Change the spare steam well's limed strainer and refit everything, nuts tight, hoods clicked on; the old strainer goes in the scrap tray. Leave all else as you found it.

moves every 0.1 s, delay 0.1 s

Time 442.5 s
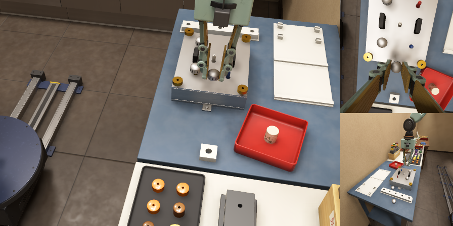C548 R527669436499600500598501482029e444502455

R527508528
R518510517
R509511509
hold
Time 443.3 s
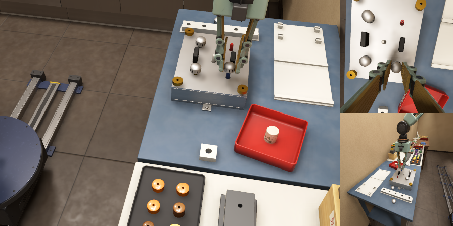C548 R537673447500600500598500482029e450510462

R500505500
R500509500
R500510500
R500510500
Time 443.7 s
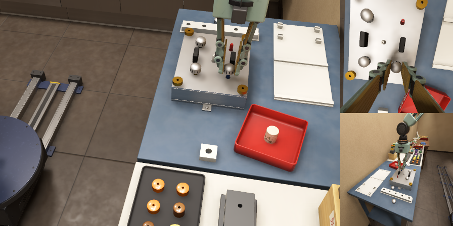C548 R537676447500600500598500482029e451511462

R500510500
R500508500
R500508500
R500508500
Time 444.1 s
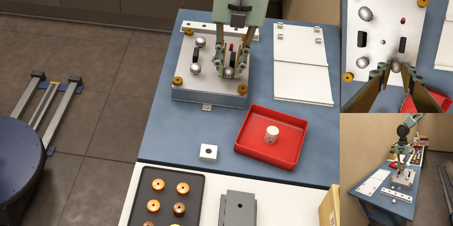C548 R537678447500600500598500482029e452513461

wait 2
R500504500500500500513
R500500500
hold
R500498500
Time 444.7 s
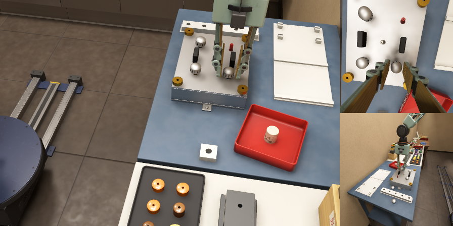C548 R537678447500600500598500482042e452513461

hold
hold
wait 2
R500496500
R500491500
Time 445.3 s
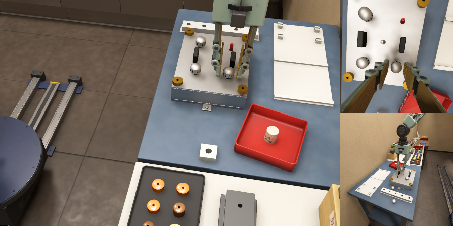C548 R537678447500600500598500482042e451513462

R500484501
R501479505
R504479518
R507482532
